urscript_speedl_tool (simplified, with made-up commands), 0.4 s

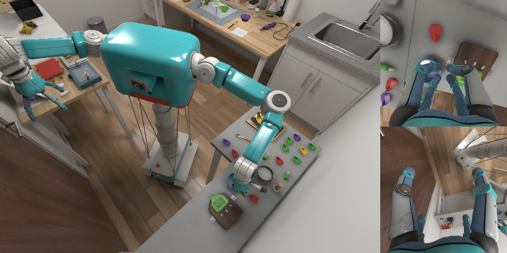R -524 527 448, 0 100 0, 95 0 -31, 126, tips 0 -73 123, 72 0 123, 0 72 123, -72 0 123. L 237 860 227, 15 99 -8, 23 -12 -97, 18, tips 0 16 123, 16 0 123, 0 -16 123, -16 0 123. Base. Camera 965, 1 83 55, 100 -1 0

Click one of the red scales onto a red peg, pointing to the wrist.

right: speedl(in_tool([-0.002, -0.001, -0.001, 0.00, 0.00, 0.00]), a=5)
right: rq_move(0)
right: set_thumb([0.000, 0.000, 0.000])
right: set_index([0.000, 0.000, 0.000])
right: set_middle([0.000, 0.000, 0.000])
right: set_ring([0.000, 0.000, 0.000])
left: speedl(in_tool([0.028, 0.013, 0.022, 0.00, 0.00, 0.00]), a=5)
left: rq_move(217)
left: set_thumb([0.000, 0.000, 0.000])
left: set_index([0.000, 0.000, 0.000])
left: set_middle([0.000, 0.000, 0.000])
left: set_ring([0.000, 0.000, 0.000])
set_base([0.005, -0.001, 0.010])
